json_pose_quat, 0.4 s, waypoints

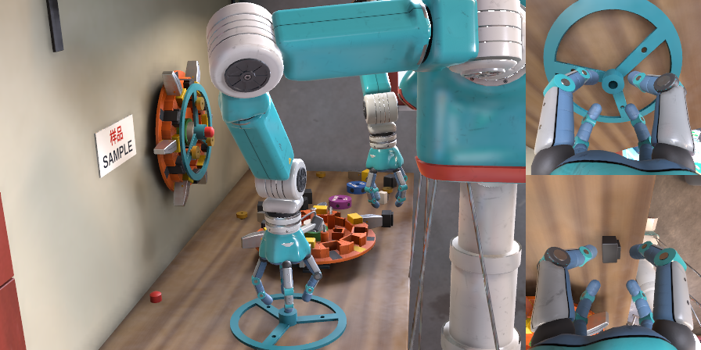R 199 -283 67, -8 1 -100, -74 67 7, 55, tips 0 -34 123, 34 0 123, 0 34 123, -34 0 123. L 335 198 50, -1 -1 -100, -96 -29 1, 50, tips 0 32 123, 32 0 124, 0 -31 123, -31 0 123. Base. Camera 98 1233 592, 24 -93 -29, -97 -24 -5
{"right": {"position": [0.199, -0.283, 0.067], "rotation": [0.034, 0.404, -0.914, -0.021], "gripper": 0.055, "thumb": [0.000, -0.034, 0.123], "index": [0.034, 0.000, 0.123], "middle": [0.000, 0.034, 0.123], "ring": [-0.034, 0.000, 0.123]}, "left": {"position": [0.335, 0.198, 0.050], "rotation": [0.006, 0.802, -0.597, -0.001], "gripper": 0.050, "thumb": [0.000, 0.032, 0.123], "index": [0.032, 0.000, 0.124], "middle": [0.000, -0.031, 0.123], "ring": [-0.031, 0.000, 0.123]}, "base": [0.000, 0.000, 0.000]}

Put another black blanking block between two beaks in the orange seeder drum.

{"right": {"position": [0.201, -0.290, 0.035], "rotation": [0.037, 0.388, -0.921, -0.019], "gripper": 0.047, "thumb": [0.000, -0.030, 0.123], "index": [0.030, 0.000, 0.123], "middle": [0.000, 0.029, 0.123], "ring": [-0.030, 0.000, 0.123]}, "left": {"ring": [-0.032, 0.000, 0.123]}}
